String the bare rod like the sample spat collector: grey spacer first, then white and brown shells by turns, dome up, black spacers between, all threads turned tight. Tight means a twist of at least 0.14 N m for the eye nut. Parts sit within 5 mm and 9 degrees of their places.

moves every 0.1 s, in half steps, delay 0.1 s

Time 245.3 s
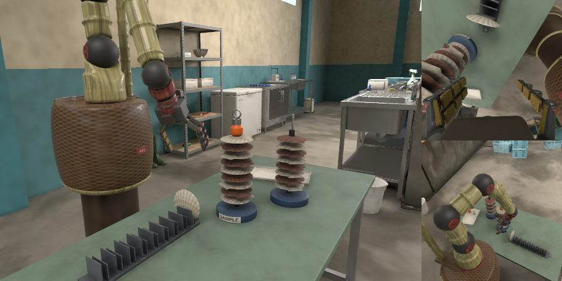C514 R477571496532586539409517538121e423422514

R481562408518526476500
R484558411514524477500
R489546432510520483500
R493528456505514490500
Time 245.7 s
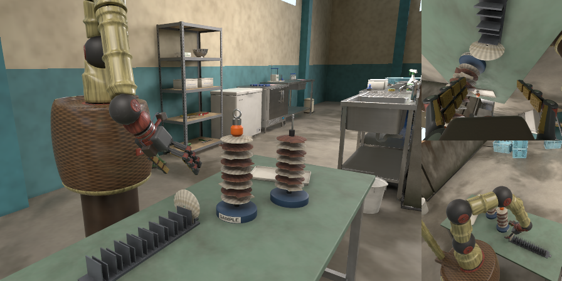C514 R474583478552574542420525555121e418440495

R499512482501506496500
hold
hold
hold
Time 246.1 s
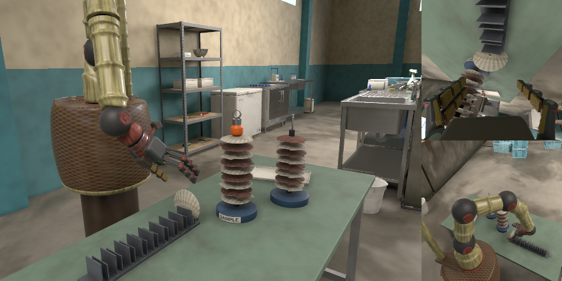C514 R474585475554573542422526557121e418443493

hold
hold
hold
R502496506
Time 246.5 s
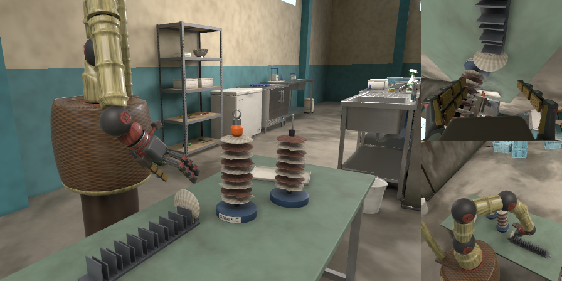C514 R474585475554573541422526557121e418443493

hold
R502496506
hold
hold
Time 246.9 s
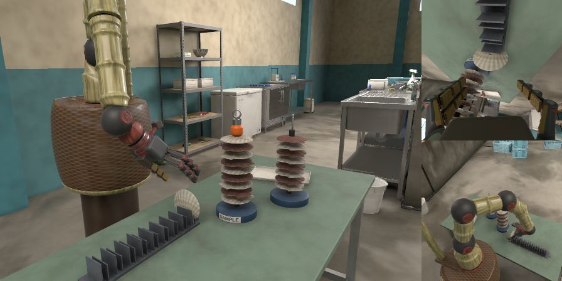C514 R474585476554573541422526557121e418443493

hold
R502510499
R505526496500500500496
R512552492
R517570487
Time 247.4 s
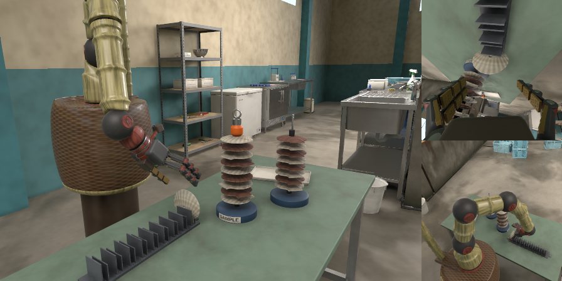C514 R475589475554573542422526557121e419445492

R518580489
R514574490
R509554495
R506532498
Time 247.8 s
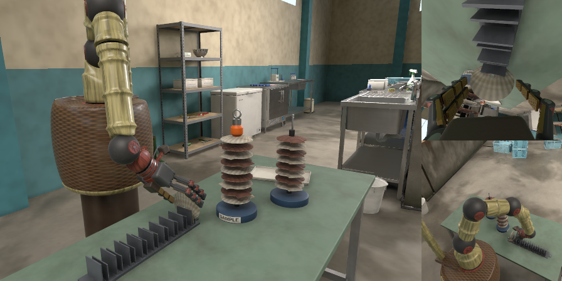C514 R479606472554573542421525557116e423461485

R502512499
hold
hold
R499496502500500500478
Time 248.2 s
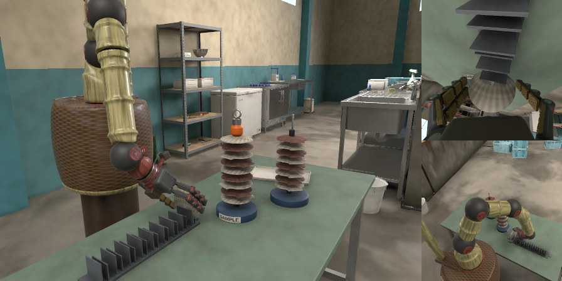C514 R479608472554573542422526557117e424463484

hold
hold
hold
hold
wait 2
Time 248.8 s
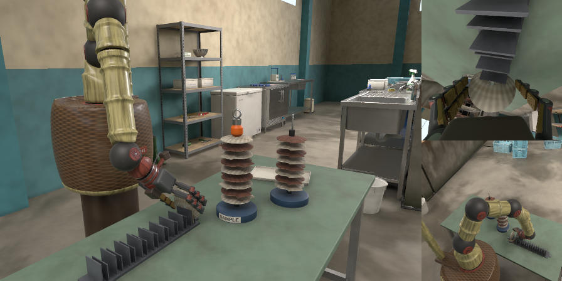C514 R479608472554573542422525557106e424463484

hold
hold
hold
R501482502
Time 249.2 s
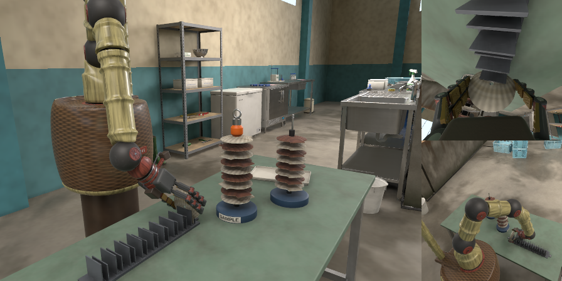C514 R479608472554573542422525557103e424463484

R501462502
R500428500
R499402502
R499384502
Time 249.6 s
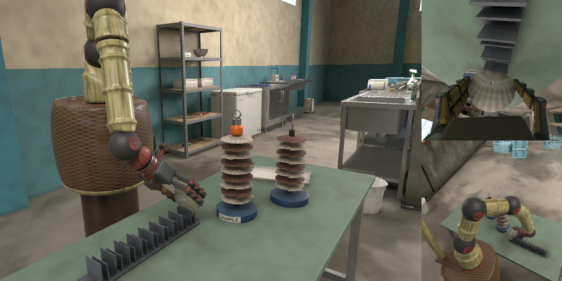C514 R479599471554573541422526557103e423457486

R499380504
R502380508498498501500
R506382515494496502500
R509386531487492504500
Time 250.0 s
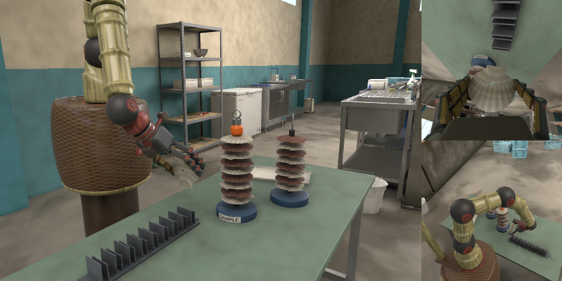C514 R479573473554575539422527556103e419433498

R513392546479488506500
R518400561473486508500
R520408569469486509500
R525412572467486509500
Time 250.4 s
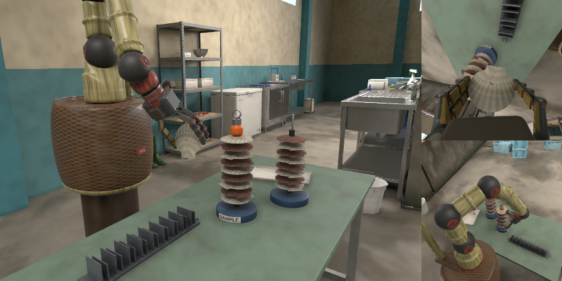C514 R482555482548582530417531546103e417418514

R528414569466484512500
R530416568466484512500
R534416567465484510500
R540420565467484509500
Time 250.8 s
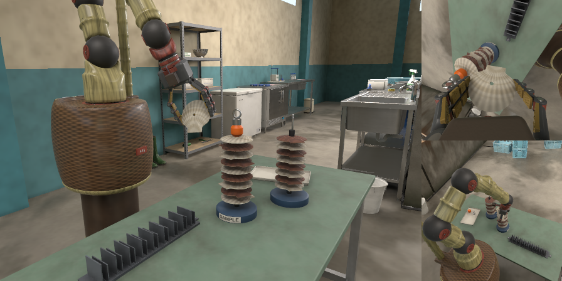C514 R488538496539591512410534529103e411402538

R548424563467484509500
R557430559468484511500
R564434554467484509500
R570444548467484509500
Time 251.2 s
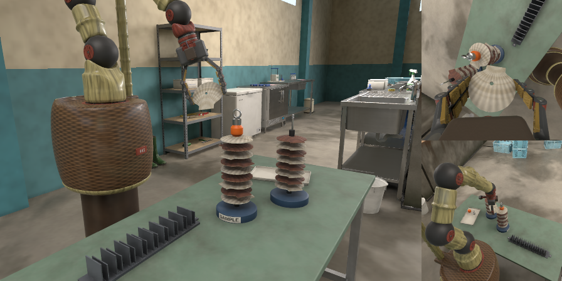C514 R498523509531595493406532510103e406391550

R576454540465484510500
R584470525465486510500
R591486513465486508500
R596504499465484508500
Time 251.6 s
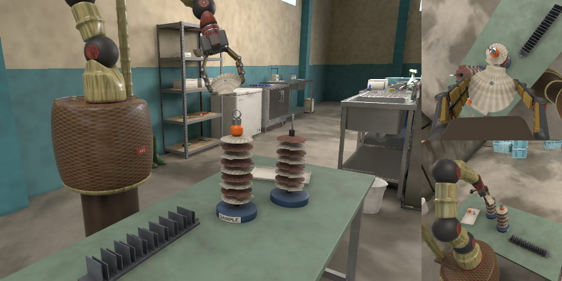C514 R518515517525592470403524491103e416391553

R597516490465484508500
R594530479465484508500
R590538472464484506500
R584546465465484508500
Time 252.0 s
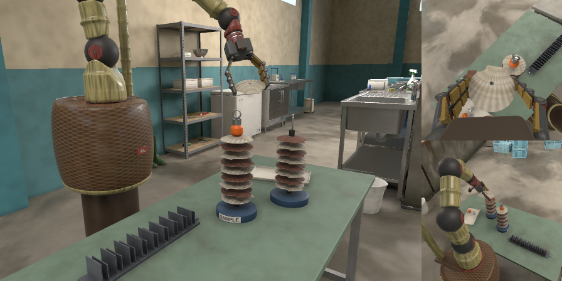C514 R536520515524585453404514478103e432398554

R583550463465484508500
R590550472469486507500
R594544485474488505500
R588530503482492503500
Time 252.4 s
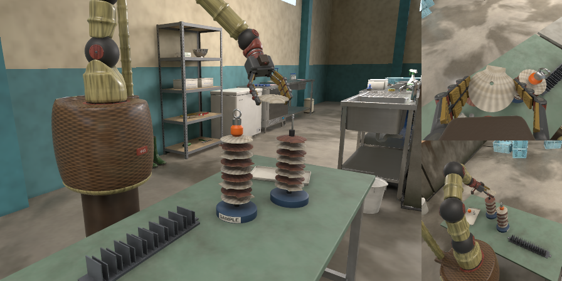C514 R556530510524574437406502467103e453412555

R575518514
R550508515498498499500
R528502511
R512498505
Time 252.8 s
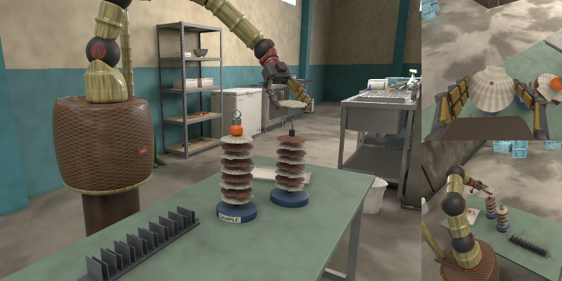C514 R570534513524571433407499464103e467423558

R504496501
R499498498
hold
hold
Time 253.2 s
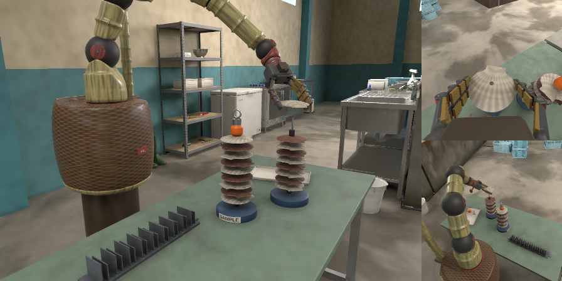C514 R572534514525571434407499464103e468424558

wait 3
R495496497
R493496496
hold
hold
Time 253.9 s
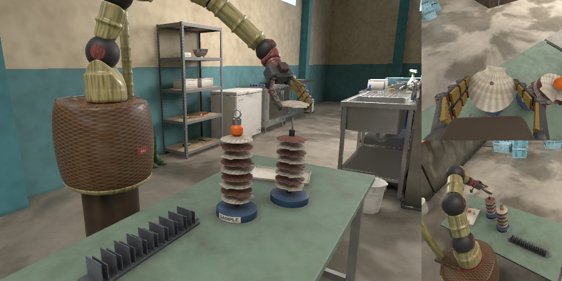C514 R572534513525571434407499464103e468424558

hold
R496512499
R496528499
R496544499
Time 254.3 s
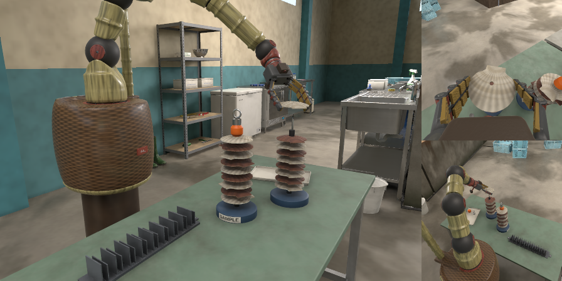C514 R571536513525571434407499464103e468425558

R498544501
R496536499
R496522499
hold
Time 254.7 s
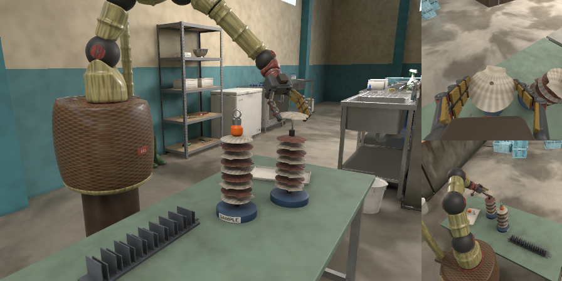C514 R572545513525571434407499464103e471430558

R496500499
hold
hold
hold
hold
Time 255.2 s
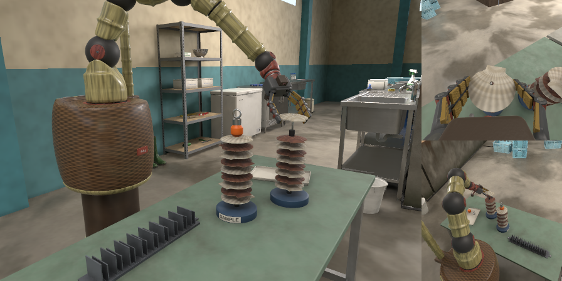C514 R571546513525571434407499464103e472431558

R496510499
R496526499
R496544499
R498550501
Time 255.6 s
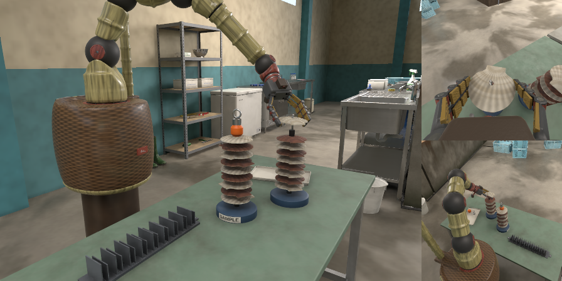C514 R571550513525570434407499464104e473433558

R498548499
R498530499499500498514
hold
R494500500
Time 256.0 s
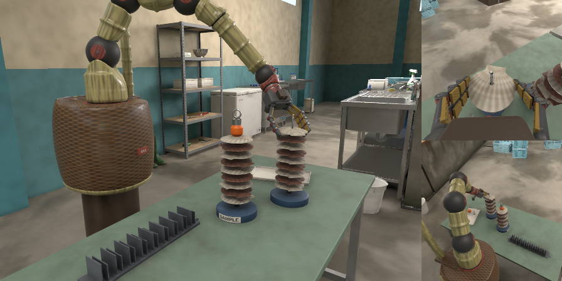C514 R572559513525570433407499464103e476439558

hold
hold
hold
hold
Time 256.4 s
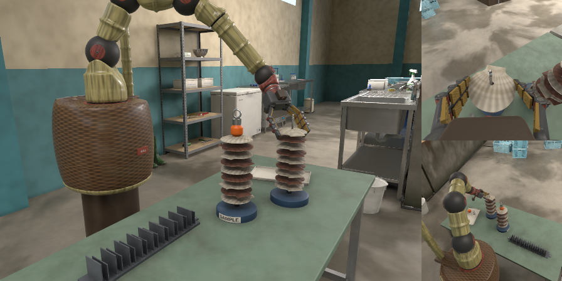C514 R571559513525570434407499464103e476439558

hold
hold
hold
hold
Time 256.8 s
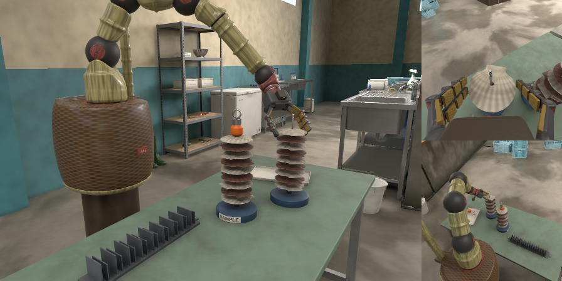C514 R571559513525570434407499464118e476439558

hold
R491486513
R486476531
R475458557
R470448577501498502500
R477444578503494503500
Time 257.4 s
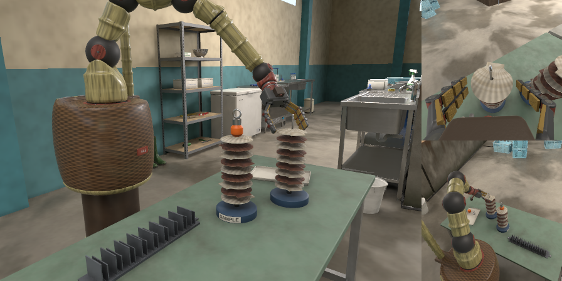C514 R569555519525570434407500464118e473436561

R491452563504490507460
R517468537508484512460
R538482516514476519460
R551492504516472520500
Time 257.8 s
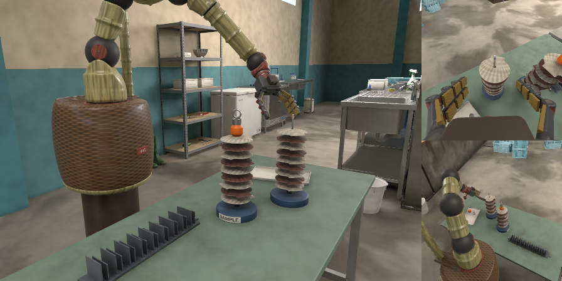C514 R567546532527573437410496457118e469428566

R554494501516468520500
R549498504516466518460
R545502510517466514460
R540510517517466510460
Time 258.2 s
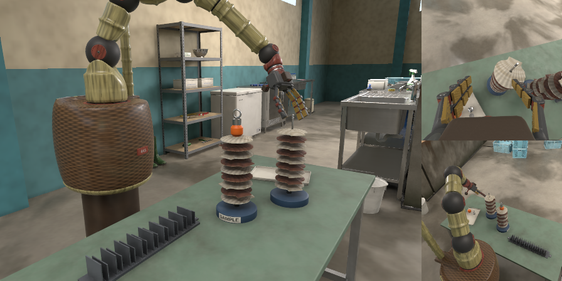C514 R580546534527584453424488436091e475427561

R539516520517464508466
R536524523518462505500
R533528526520462503500
R527532530519462501500
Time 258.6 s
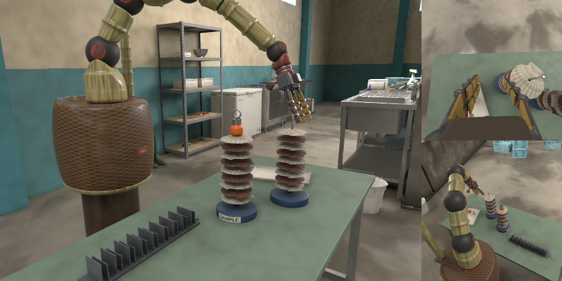C514 R587550538530590469441492420059e478428558

R522534533518462499500
R516540535515462496500
R513540536517462493500
R507542538516462489500
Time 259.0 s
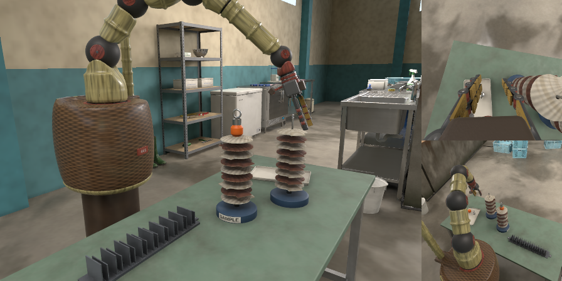C514 R593558544536593488464502407052e482431554

R507542538515464487500
R501548539513464486500
R500548542510464483500
R498548542508464479500
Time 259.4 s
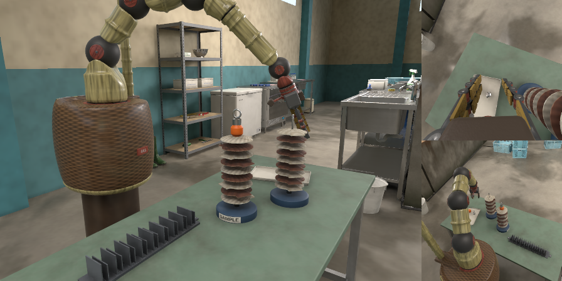C514 R595567552543590508490513401052e484437552

R494550545506464477500
R491554546504464478500
R489556549502464477500
R490558551499466475500
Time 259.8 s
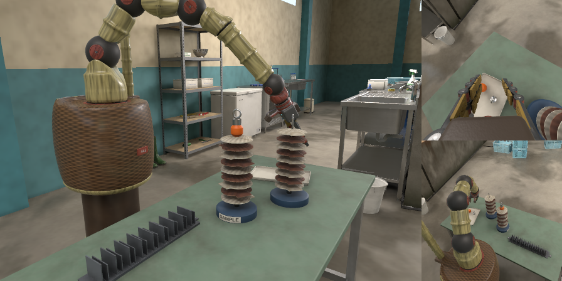C514 R595578561551583523517516403052e480451551

R486562552495466474500
R484562553491468476500
R482560551491470476500
R487546541492478481500e487574512
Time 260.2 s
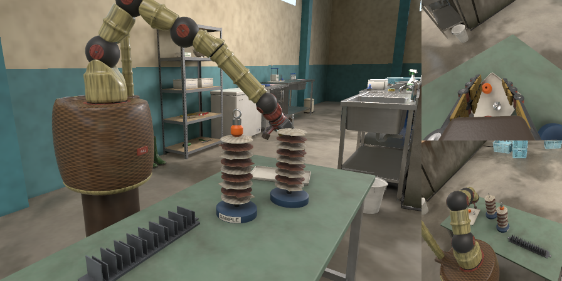C514 R593591571558575533541508409052e473471553

R487532527494486487500e504542507
R494510514498492492500e509518504
Re508512500
hold
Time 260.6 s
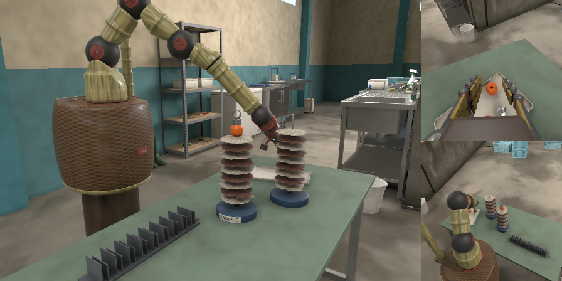C514 R592599577561571536552500414052e470480554

R496496499500500500500
hold
hold
hold
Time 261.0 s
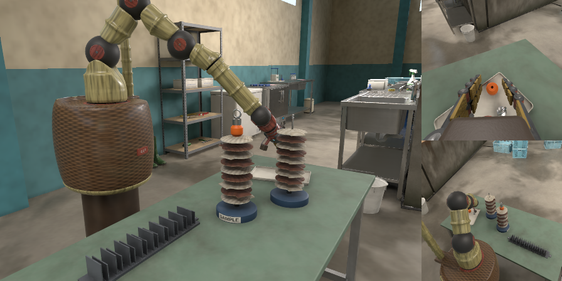C514 R592599577561570537552499415052e470480554

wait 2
R501512504
R508530506
R510556507e538546503
R512564507
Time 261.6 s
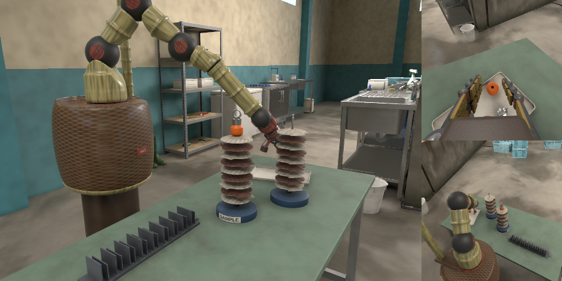C514 R593603578561571537552500415052e473485555

R503558503
R498534501e519534501
R495510497e516514499
Re513508500
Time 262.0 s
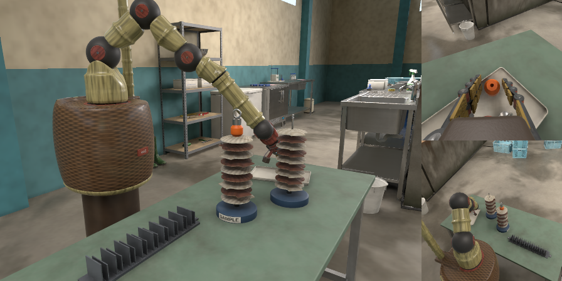C514 R595614579560571537552500415052e476492555

hold
R498496499500500500476
hold
hold
